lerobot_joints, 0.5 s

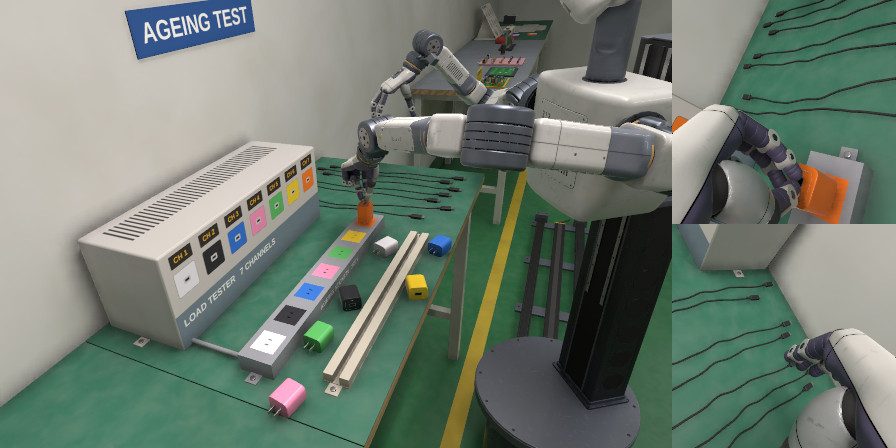R joints -28 67 69 123 83 -97 12, 356 -484 210, 0 0 -100, 100 0 0, 96, tips 15 -12 123, 21 106 124, 4 106 125, -13 107 122, -28 104 102. L joints 105 6 -108 84 111 -39 -8, 524 -156 111, 4 -1 -100, -20 98 -2, 0, tips 16 -42 122, 23 -54 124, 6 -54 123, -10 -40 65, -21 -39 59. Torso joints 589. Base. Camera 725 856 608, -10 -87 -49, -99 16 -7
{"right_j1.pos": -27.5, "right_j2.pos": 67.3, "right_j3.pos": 68.9, "right_j4.pos": 123.3, "right_j5.pos": 83.4, "right_j6.pos": -97.4, "right_j7.pos": 12.0, "right_grip.pos": 100, "right_thumb_x.pos": 14.9, "right_thumb_y.pos": -12.0, "right_thumb_z.pos": 123.1, "right_index_x.pos": 21.1, "right_index_y.pos": 105.6, "right_index_z.pos": 124.2, "right_middle_x.pos": 3.9, "right_middle_y.pos": 106.3, "right_middle_z.pos": 125.3, "right_ring_x.pos": -12.6, "right_ring_y.pos": 106.7, "right_ring_z.pos": 121.6, "right_little_x.pos": -28.2, "right_little_y.pos": 104.4, "right_little_z.pos": 102.2, "left_j1.pos": 105.4, "left_j2.pos": 6.4, "left_j3.pos": -107.7, "left_j4.pos": 83.6, "left_j5.pos": 110.6, "left_j6.pos": -38.6, "left_j7.pos": -8.4, "left_grip.pos": 0, "left_thumb_x.pos": 15.9, "left_thumb_y.pos": -42.3, "left_thumb_z.pos": 121.7, "left_index_x.pos": 23.1, "left_index_y.pos": -54.2, "left_index_z.pos": 124.4, "left_middle_x.pos": 6.0, "left_middle_y.pos": -54.1, "left_middle_z.pos": 123.3, "left_ring_x.pos": -9.7, "left_ring_y.pos": -40.2, "left_ring_z.pos": 65.1, "left_little_x.pos": -21.1, "left_little_y.pos": -39.2, "left_little_z.pos": 58.8, "t1.pos": 588.8, "forward.pos": 0.0, "left.pos": 0.0, "turn_left.pos": 0.0}

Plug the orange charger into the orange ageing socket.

{"right_j1.pos": -27.6, "right_j2.pos": 67.4, "right_j3.pos": 68.6, "right_j4.pos": 123.0, "right_j5.pos": 83.3, "right_j6.pos": -97.1, "right_j7.pos": 11.9, "right_grip.pos": 100, "right_thumb_x.pos": 14.9, "right_thumb_y.pos": -12.0, "right_thumb_z.pos": 123.1, "right_index_x.pos": 21.1, "right_index_y.pos": 105.6, "right_index_z.pos": 124.3, "right_middle_x.pos": 3.9, "right_middle_y.pos": 106.3, "right_middle_z.pos": 125.3, "right_ring_x.pos": -12.6, "right_ring_y.pos": 106.7, "right_ring_z.pos": 121.6, "right_little_x.pos": -28.2, "right_little_y.pos": 104.3, "right_little_z.pos": 102.2, "left_j1.pos": 103.6, "left_j2.pos": 5.6, "left_j3.pos": -108.9, "left_j4.pos": 82.0, "left_j5.pos": 111.2, "left_j6.pos": -38.2, "left_j7.pos": -7.5, "left_grip.pos": 7, "left_thumb_x.pos": 15.0, "left_thumb_y.pos": -35.8, "left_thumb_z.pos": 124.3, "left_index_x.pos": 24.1, "left_index_y.pos": -58.0, "left_index_z.pos": 125.1, "left_middle_x.pos": 6.0, "left_middle_y.pos": -58.5, "left_middle_z.pos": 124.7, "left_ring_x.pos": -9.8, "left_ring_y.pos": -40.0, "left_ring_z.pos": 65.7, "left_little_x.pos": -21.5, "left_little_y.pos": -39.1, "left_little_z.pos": 59.3, "t1.pos": 588.8, "forward.pos": 0.0, "left.pos": -0.1, "turn_left.pos": 0.0}
